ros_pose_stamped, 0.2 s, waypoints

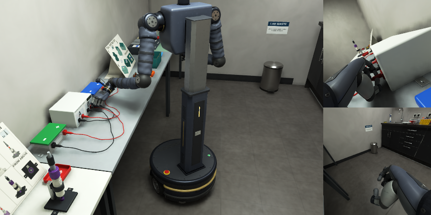R 435 -293 104, 61 -8 -79, -12 -99 1, 13, tips 17 27 106, 17 67 107, 6 43 74, -10 40 66, -22 39 59. L 163 597 27, -12 53 -84, 65 -60 -47, 0, tips 18 -36 105, 19 -57 108, 6 -45 62, -10 -43 56, -22 -42 50. Base. Camera -1361 915 885, 76 -41 -50, -48 -88 -2
right_pose: {position: {x: 0.4355, y: -0.2933, z: 0.1045}, orientation: {x: 0.944, y: -0.054, z: 0.323, w: 0.025}}
right_gripper: {position: 0.0129}
right_thumb: {thumb_x: 0.0171, thumb_y: 0.0273, thumb_z: 0.1058}
right_index: {index_x: 0.0174, index_y: 0.0669, index_z: 0.1074}
right_middle: {middle_x: 0.0064, middle_y: 0.0434, middle_z: 0.0743}
right_ring: {ring_x: -0.0099, ring_y: 0.0405, ring_z: 0.0659}
right_little: {little_x: -0.0217, little_y: 0.0394, little_z: 0.0592}
left_pose: {position: {x: 0.1629, y: 0.5972, z: 0.0269}, orientation: {x: -0.893, y: -0.351, z: -0.041, w: 0.279}}
left_gripper: {position: 0.0000}
left_thumb: {thumb_x: 0.0176, thumb_y: -0.0359, thumb_z: 0.1052}
left_index: {index_x: 0.0188, index_y: -0.0570, index_z: 0.1079}
left_middle: {middle_x: 0.0062, middle_y: -0.0449, middle_z: 0.0622}
left_ring: {ring_x: -0.0103, ring_y: -0.0431, ring_z: 0.0555}
left_little: {little_x: -0.0220, little_y: -0.0420, little_z: 0.0505}
base: {forward: 0.0000, left: 0.0000, turn_left: 0.000}

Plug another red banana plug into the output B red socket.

right_pose: {position: {x: 0.4365, y: -0.2922, z: 0.1044}, orientation: {x: 0.945, y: -0.054, z: 0.323, w: 0.025}}
right_gripper: {position: 0.0128}
right_thumb: {thumb_x: 0.0176, thumb_y: 0.0267, thumb_z: 0.1059}
right_index: {index_x: 0.0172, index_y: 0.0673, index_z: 0.1073}
right_middle: {middle_x: 0.0064, middle_y: 0.0435, middle_z: 0.0745}
right_ring: {ring_x: -0.0099, ring_y: 0.0406, ring_z: 0.0657}
right_little: {little_x: -0.0215, little_y: 0.0394, little_z: 0.0593}
left_pose: {position: {x: 0.1641, y: 0.6000, z: 0.0278}, orientation: {x: -0.894, y: -0.348, z: -0.041, w: 0.278}}
left_gripper: {position: 0.0022}
left_thumb: {thumb_x: 0.0176, thumb_y: -0.0339, thumb_z: 0.1052}
left_index: {index_x: 0.0178, index_y: -0.0590, index_z: 0.1079}
left_middle: {middle_x: 0.0062, middle_y: -0.0449, middle_z: 0.0623}
left_ring: {ring_x: -0.0105, ring_y: -0.0434, ring_z: 0.0554}
left_little: {little_x: -0.0214, little_y: -0.0415, little_z: 0.0507}
base: {forward: 0.0002, left: 0.0000, turn_left: -0.001}
